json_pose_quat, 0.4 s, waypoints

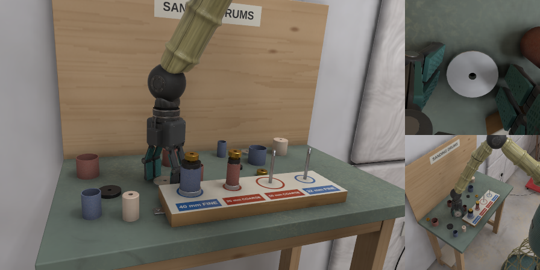R 745 -162 879, 0 0 -100, -98 -20 0, 72. Camera 198 245 1180, 69 -67 -27, -68 -73 5
{"arm": {"position": [0.745, -0.162, 0.879], "rotation": [0.001, 0.774, -0.633, -0.002], "gripper": 0.072}}

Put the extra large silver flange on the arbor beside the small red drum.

{"arm": {"position": [0.745, -0.162, 0.878], "rotation": [0.001, 0.771, -0.637, -0.001], "gripper": 0.047}}
